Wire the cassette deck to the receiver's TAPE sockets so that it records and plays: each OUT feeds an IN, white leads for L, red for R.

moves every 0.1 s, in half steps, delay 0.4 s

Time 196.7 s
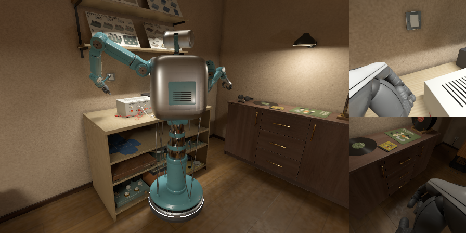C517 R635563708495585552585531457013t517527606i518567608m507543574e572551647 L364563614545581539566500425000t521456580i517452625m506456575e383469543

L508562506500502502500
L510570506
L510570508
L510568508
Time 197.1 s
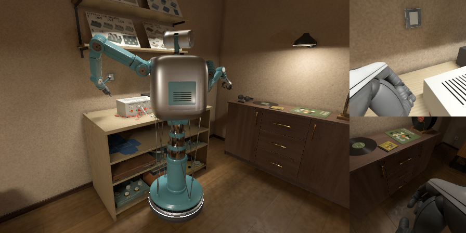C517 R635563708495585552585531457013t517527606i518567608m507543574e572551647 L365569615545581539565500424000t521456580i517452625m506456575e381475542

L508564508
L506552506
L504534504
L502516500
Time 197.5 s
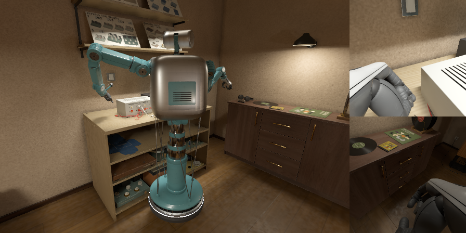C517 R635563708495585552585531457013t517527606i518567608m507543574e572551647 L367584617545581538565500424000t521456580i517452625m506456575e375489541

L500506500
hold
hold
L512510501
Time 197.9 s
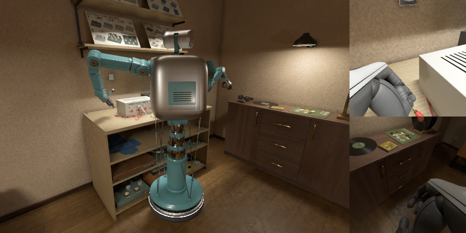C517 R635563708495585552585531457013t517527606i518567608m507543574e572551647 L368592618545581538565500424000t521456580i517452625m506456575e373495542

L524522501
L532532503498500500500
L536538504
L540540504
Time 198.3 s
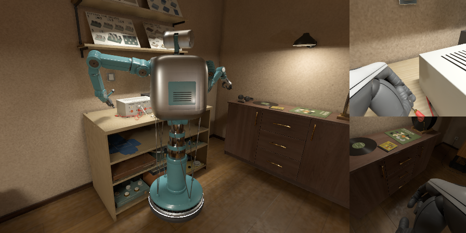C517 R635563708495585552585531457013t517527606i518567608m507543574e572551647 L369593618544581538565500424000t521456580i517452625m506456575e373496542

L540538502
L532534501
L524528503
L516522505
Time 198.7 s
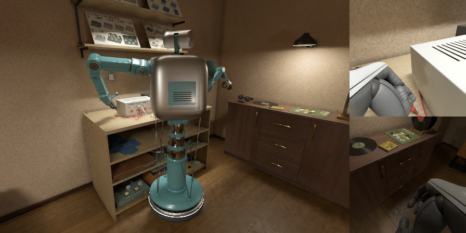C517 R635563708495585552585531457013t517527606i518567608m507543574e572551647 L375599618544581538565500424000t521456580i517452625m506456575e372501543

L510520502
L508520502
L506518502
L504514502
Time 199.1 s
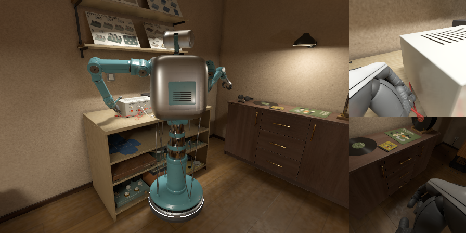C517 R635563708495585552585531457013t517527606i518567608m507543574e572551647 L382606619544581538565500424000t521456580i517452625m506456575e371506547

L504512502
L502510502
L500508502
Li500501500
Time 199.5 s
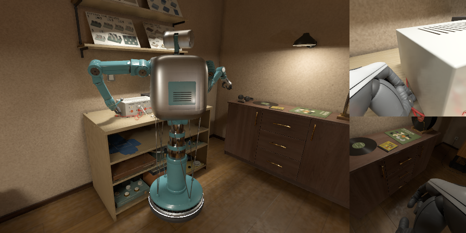C517 R635563708495585552585531457013t517527606i518567608m507543574e572551647 L383610620544581538565500424000t521456580i517452625m506456575e370510550

L502504500
hold
Li500499500
L500502498
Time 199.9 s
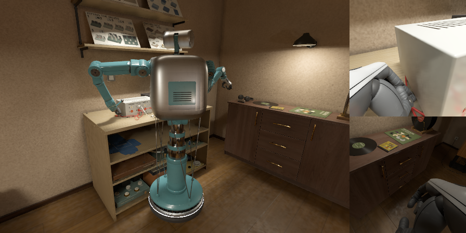C517 R635563708495585552585531457013t517527606i518567608m507543574e572551647 L383612620544581538565500424000t521456580i517453624m506456575e370511550

L494502496500500498500i500498501
L486502493
L480502493
L476502493i499497501
L470502497i499496501
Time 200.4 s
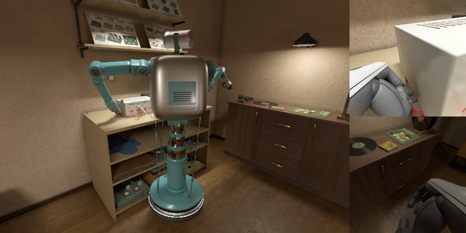C517 R635563708495585552585531457013t517527606i518567608m507543574e572551647 L383612620545581538565500424000t521456580i518454624m506456575e370512550

L464502498500500500500
L460502500i499495501
L460502500
L460502500
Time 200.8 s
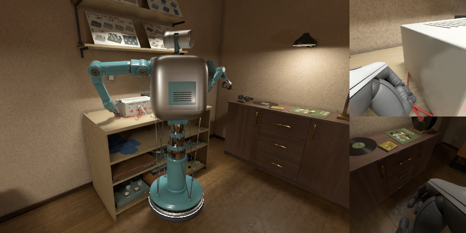C517 R635563708495585552585531457013t517527606i518567608m507543574e572551647 L378612619545581538565500424000t521456580i518454624m506456575e370511550

L460502500
L460502498
L460502496
L458502490i499494502
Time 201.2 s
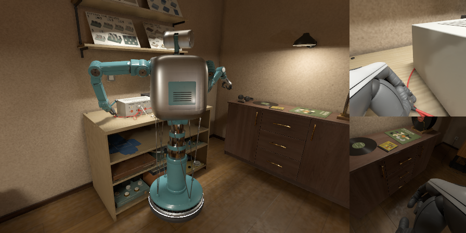C517 R635563708495585552585531457013t517527606i518567608m507543574e572551647 L371612619545581538565500424000t521456580i518455624m506456575e370511550

L459502484
L459502480i498493502
L459504480i498493502
L459504478
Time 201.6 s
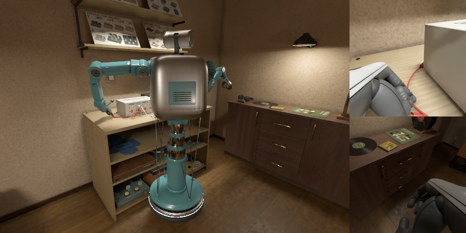C517 R635563708495585552585531457013t517527606i518567608m507543574e572551647 L363612618545581538565500424000t521456580i518455624m506456575e370512551

L461504478
L463504480
L469504483
L480504489
